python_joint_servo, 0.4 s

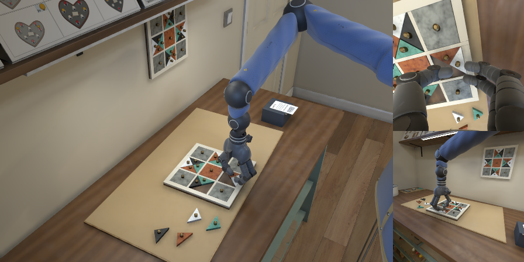R joints 98 47 -117 122 -69 -7 10, 611 -258 50, 0 0 -100, -88 47 0, 20, tips 0 -23 159, 15 20 160, -15 20 160. Torso joints 775. Base. Camera 444 764 1004, 24 -77 -58, -96 -29 -1
arm.servo_j([1.706, 0.828, -2.046, 2.122, -1.209, -0.117, 0.174])
arm.gripper.move(0.020)
arm.move_thumb(0.000, -0.023, 0.159)
arm.move_index(0.015, 0.020, 0.160)
arm.move_middle(-0.015, 0.020, 0.160)
torso.move(0.775)
base.move(0.000, 0.000, 0.000)

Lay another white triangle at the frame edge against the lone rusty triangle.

arm.servo_j([1.694, 0.761, -2.055, 2.042, -1.266, -0.020, 0.154])
arm.gripper.move(0.011)
arm.move_thumb(0.000, -0.018, 0.159)
arm.move_index(0.015, 0.015, 0.160)
arm.move_middle(-0.015, 0.015, 0.160)
